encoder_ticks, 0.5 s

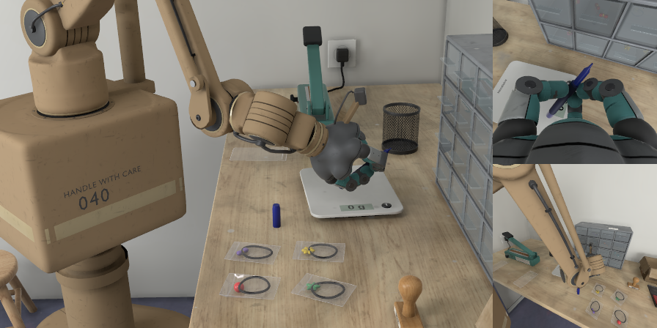R joints -7 56 156 54 65 49, 639 232 112, 33 78 -53, 66 -60 -45, 10, tips 0 -21 109, 12 7 109, -10 6 110. Torso joints 96. Camera 1262 -609 560, -69 61 -39, 68 73 -5
1972,2685,3821,2663,2788,2610,10,0,-21,109,12,7,109,-10,6,110,96

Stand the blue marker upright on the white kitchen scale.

1982,2782,3864,2949,2963,2225,0,0,-18,107,10,5,107,-6,4,106,96
